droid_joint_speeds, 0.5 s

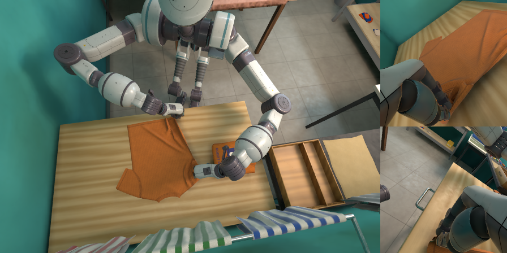R joints -46 141 78 121 116 -52 -43, 529 36 825, 0 -1 -100, -40 91 -1, 0, tips 21 48 154, 30 64 155, 7 61 154. L joints 108 52 -63 87 99 -71 -37, 825 267 837, 0 0 -100, -40 92 0, 0, tips 20 -49 154, 30 -64 155, 4 -59 154. Torso joints 268. Base. Camera 925 197 1814, -33 -5 -94, -24 97 3

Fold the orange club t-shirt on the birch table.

[0.01, 0.01, 0.00, 0.00, -0.01, 0.00, 0.02, 1.00, 0.000, 0.000, 0.000, 0.000, 0.000, 0.000, 0.000, 0.000, 0.000, 0.00, 0.01, 0.00, 0.00, 0.01, 0.00, -0.01, 1.00, 0.000, 0.000, 0.000, 0.000, 0.000, 0.000, 0.000, 0.000, 0.000, 0.000, -0.006, 0.011, -0.001]
